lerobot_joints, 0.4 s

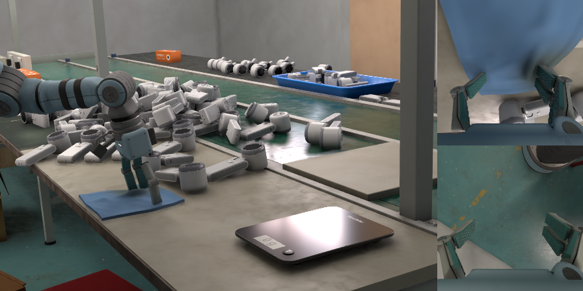R joints 31 24 83 23 -115 -3, 429 -355 848, 0 0 -100, 0 100 0, 120. L joints 7 39 87 29 -88 43, 361 458 764, 12 17 -98, -70 71 3, 97. Torso joints 346. Camera 908 -738 1163, -30 93 -23, 95 29 -6
{"right_j1.pos": 31.4, "right_j2.pos": 24.1, "right_j3.pos": 83.4, "right_j4.pos": 22.7, "right_j5.pos": -115.2, "right_j6.pos": -3.0, "right_grip.pos": 100, "left_j1.pos": 6.9, "left_j2.pos": 38.9, "left_j3.pos": 87.5, "left_j4.pos": 29.2, "left_j5.pos": -87.6, "left_j6.pos": 42.5, "left_grip.pos": 80, "t1.pos": 345.8}

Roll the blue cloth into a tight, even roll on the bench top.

{"right_j1.pos": 31.4, "right_j2.pos": 24.1, "right_j3.pos": 83.4, "right_j4.pos": 22.7, "right_j5.pos": -115.2, "right_j6.pos": -3.0, "right_grip.pos": 100, "left_j1.pos": 13.6, "left_j2.pos": 33.3, "left_j3.pos": 82.7, "left_j4.pos": 23.6, "left_j5.pos": -89.1, "left_j6.pos": 39.9, "left_grip.pos": 80, "t1.pos": 345.8}
